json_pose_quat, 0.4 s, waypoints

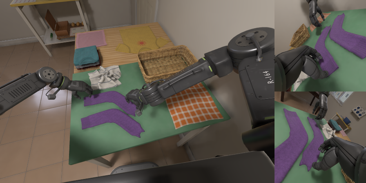R 431 -31 864, 0 0 -100, 76 65 1, 41, tips 13 13 104, 18 67 105, 3 66 105, -10 67 102, -23 69 92. L 521 222 854, 0 -1 -100, -13 99 -1, 41, tips 13 -13 104, 18 -66 106, 3 -66 105, -10 -67 102, -23 -69 92. Base. Head -8 55. Camera 126 -9 1414, 57 -8 -82, -14 -99 0
{"right": {"position": [0.431, -0.031, 0.864], "rotation": [0.001, 0.420, 0.908, 0.003], "gripper": 0.041, "thumb": [0.013, 0.013, 0.104], "index": [0.018, 0.067, 0.105], "middle": [0.003, 0.066, 0.105], "ring": [-0.010, 0.067, 0.102], "little": [-0.023, 0.069, 0.092]}, "left": {"position": [0.521, 0.222, 0.854], "rotation": [0.001, -0.067, 0.998, -0.003], "gripper": 0.041, "thumb": [0.013, -0.013, 0.104], "index": [0.018, -0.066, 0.106], "middle": [0.003, -0.066, 0.105], "ring": [-0.010, -0.067, 0.102], "little": [-0.023, -0.069, 0.092]}, "base": [0.000, 0.000, 0.000], "head": [-0.139, 0.958]}

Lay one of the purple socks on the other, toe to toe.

{"right": {"position": [0.428, -0.030, 0.847], "rotation": [0.003, 0.403, 0.915, 0.003], "gripper": 0.042, "thumb": [0.013, 0.012, 0.104], "middle": [0.003, 0.067, 0.105], "little": [-0.023, 0.068, 0.092]}, "left": {"position": [0.520, 0.221, 0.848], "thumb": [0.013, -0.013, 0.105], "middle": [0.003, -0.067, 0.105]}}
